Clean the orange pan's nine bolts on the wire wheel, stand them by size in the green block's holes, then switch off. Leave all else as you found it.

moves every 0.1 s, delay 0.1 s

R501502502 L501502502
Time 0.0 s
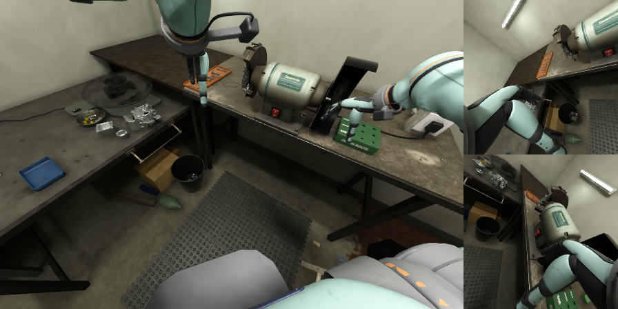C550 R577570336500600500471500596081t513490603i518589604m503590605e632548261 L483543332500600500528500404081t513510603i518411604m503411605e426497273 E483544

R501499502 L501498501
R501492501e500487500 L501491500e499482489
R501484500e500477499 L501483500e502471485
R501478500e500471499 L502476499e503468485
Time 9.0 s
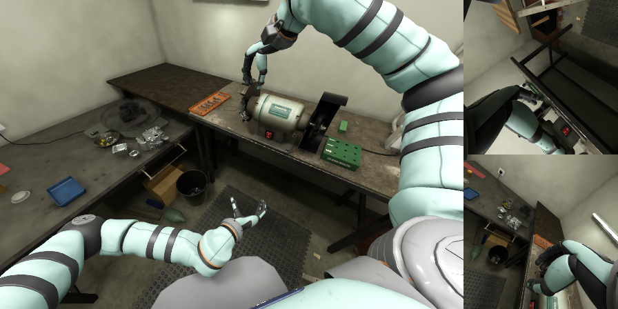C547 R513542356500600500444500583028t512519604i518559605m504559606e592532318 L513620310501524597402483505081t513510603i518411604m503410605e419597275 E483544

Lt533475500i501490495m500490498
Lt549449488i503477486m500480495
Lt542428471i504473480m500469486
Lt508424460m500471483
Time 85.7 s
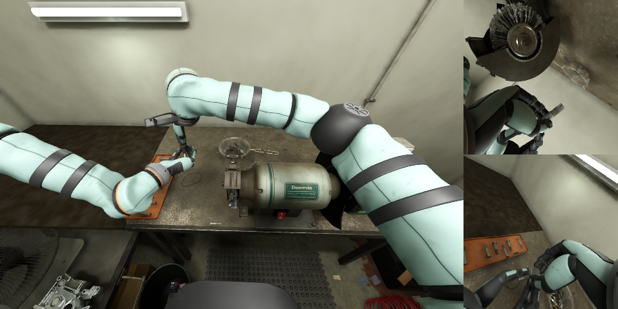C543 R464573340492600495458502591013t512526604i518552605m504551605e551542306 L464580339484510598401496484007t513471604i517452605m504452605e396525287 E502540

hold
hold
hold
hold
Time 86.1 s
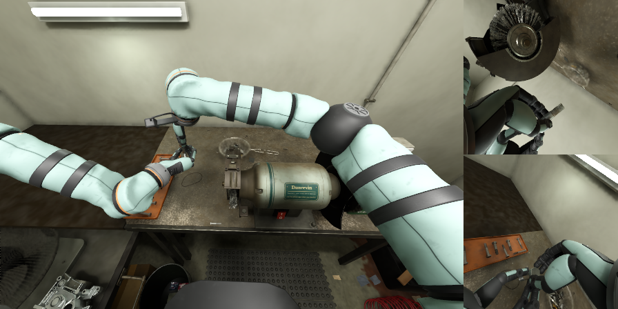C543 R464573340492600495458502591013t512526604i518552605m504551605e551542306 L464580339484510598401496484007t513471604i517452605m504452605e396525287 E502540

hold
hold
hold
Rt502512496
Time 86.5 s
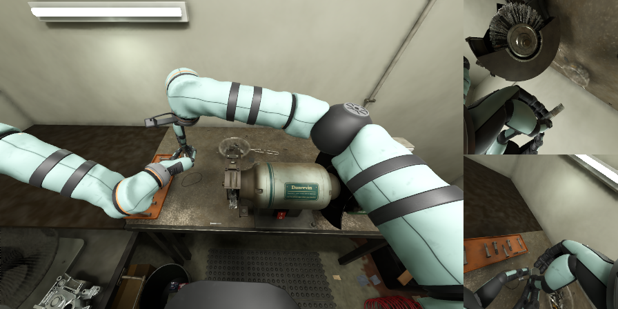C543 R464573340492600495458502591013t512526604i518552605m504551605e551542306 L464580339484510598401496484007t513471604i517452605m504452605e396525287 E502540

hold
hold
hold
hold
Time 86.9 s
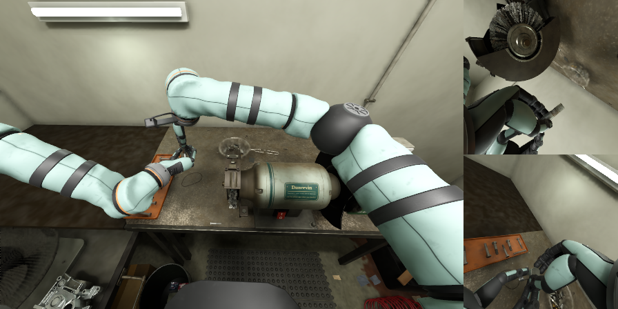C543 R464573340492600495458502591013t513527604i518552605m504551605e551542306 L464580339484510598401496484007t513471604i517452605m504452605e396525287 E502540

hold
hold
hold
hold
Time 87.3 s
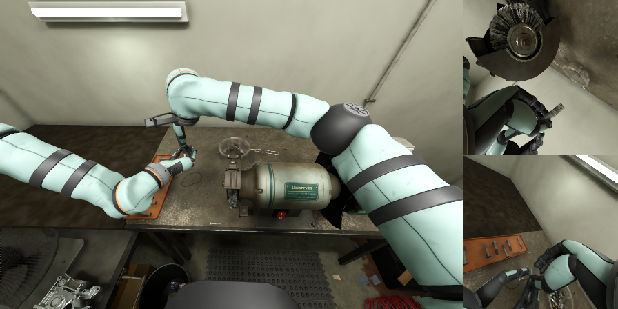C543 R464573340492600495458502591013t513527604i518552605m504551605e551542306 L464580339484510598401496484007t513471604i517452605m504452605e396525287 E502540

hold
hold
hold
hold
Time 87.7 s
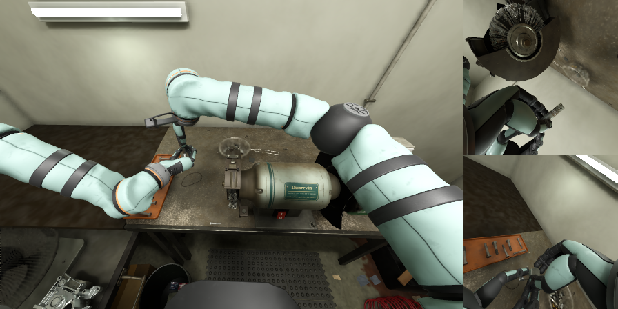C543 R464573340492600495458502591013t513527604i518552605m504551605e551542306 L464580339484510598401496484007t513471604i517452605m504452605e396525287 E502540

hold
hold
hold
hold
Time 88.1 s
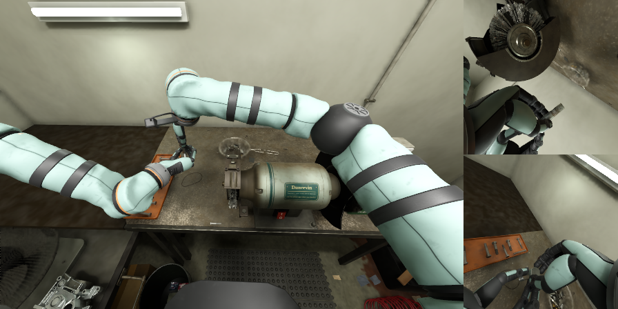C543 R464573340492600495458502591013t513527604i518552605m504551605e551542306 L464580339484510598401496484007t513471604i517452605m504452605e396525287 E502540

hold
hold
hold
hold
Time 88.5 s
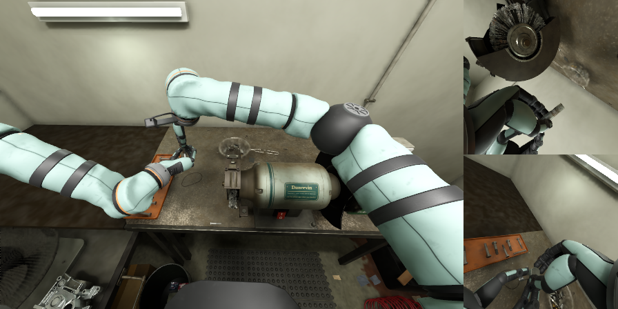C543 R464573340492600495458502591013t513527604i518552605m504551605e551542306 L464580339484510598401496484007t513471604i517452605m504452605e396525287 E502540

hold
hold
hold
hold
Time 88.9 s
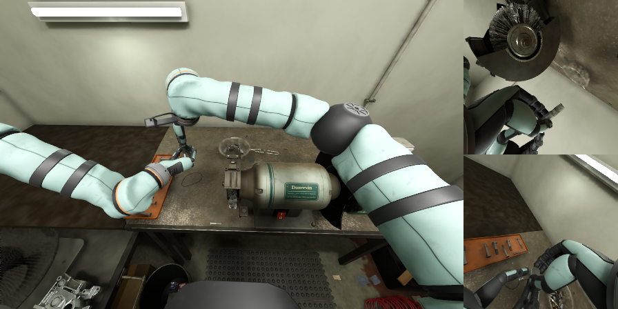C543 R464573340492600495458502591013t513527604i518552605m504551605e551542306 L464580339484510598401496484007t513471604i517452605m504452605e396525287 E502540

hold
hold
hold
hold
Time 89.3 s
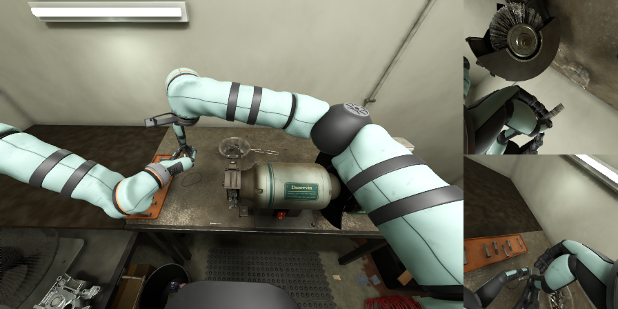C543 R464573340492600495458502591013t513527604i518552605m504551605e551542306 L464580339484510598401496484007t513471604i517452605m504452605e396525287 E502540

hold
Rt501506499i500496499m500499500
Rt500499500i500499500m500499500
Ri500501500m500501500
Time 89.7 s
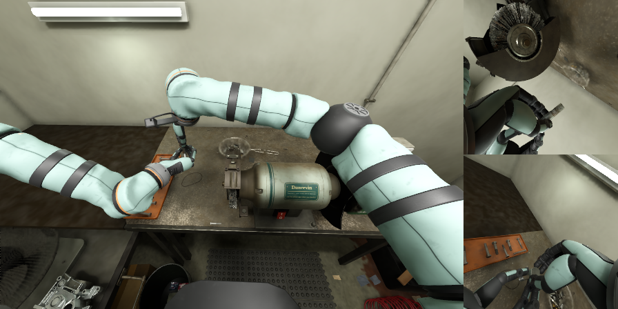C543 R464573340492600495458502591013t513527604i518552605m504552605e551542306 L464580339484510598401496484007t513471604i517452605m504452605e396525287 E502540

Rt500499500i500502500m500502500
Rt500499500i500502500m500503500
Rt500498500i500503500m500503500
Rt500497500m500503500
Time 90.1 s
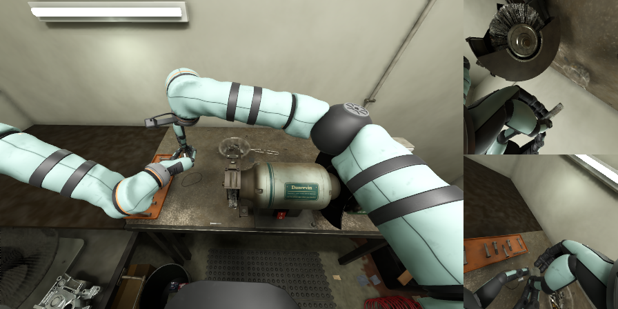C543 R464573340492600495458501591017t512525604i518555605m503554605e551542306 L464580339484510598401496484007t512471604i517453605m504452605e396525287 E502540

Rt500498500
hold
Rm500501500
R501501499t500499500m500501500
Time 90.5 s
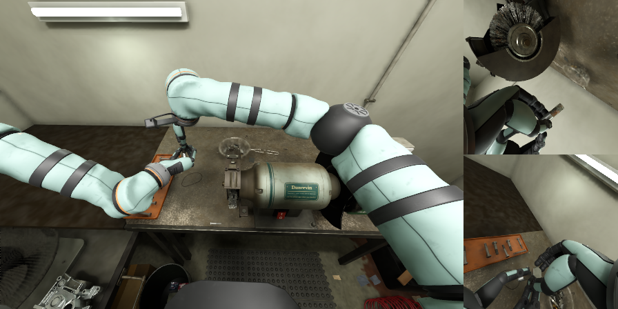C543 R464573340492600495457501590022t512522604i518557605m503557606e551542306 L464580339484510598401496484007t512471604i517453605m504451605e396525287 E502540

R500503499i500501500
R500503498
Rt500499501
hold
